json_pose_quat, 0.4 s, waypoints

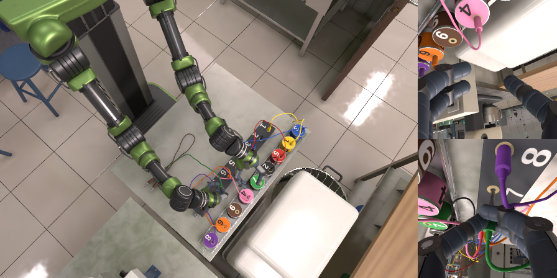R 749 -155 100, 0 59 -81, -96 -21 -15, 0, tips 0 -8 143, 12 0 143, -12 14 147. L 837 -77 212, 56 -32 -77, 68 70 21, 36, tips 0 27 145, 12 -26 147, -12 -26 147. Base. Camera 855 -362 1369, -21 26 -94, 76 65 1
{"right": {"position": [0.749, -0.155, 0.100], "rotation": [0.246, -0.756, 0.576, 0.189], "gripper": 0.000, "thumb": [0.000, -0.008, 0.143], "index": [0.012, 0.000, 0.143], "middle": [-0.012, 0.014, 0.147]}, "left": {"position": [0.837, -0.077, 0.212], "rotation": [0.340, 0.386, 0.857, -0.030], "gripper": 0.036, "thumb": [0.000, 0.027, 0.145], "index": [0.012, -0.026, 0.147], "middle": [-0.012, -0.026, 0.147]}, "base": [0.000, 0.000, 0.000]}

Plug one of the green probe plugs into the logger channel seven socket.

{"right": {"position": [0.748, -0.150, 0.090], "rotation": [0.246, -0.757, 0.575, 0.189], "thumb": [0.000, -0.001, 0.140], "middle": [-0.012, 0.002, 0.143]}}
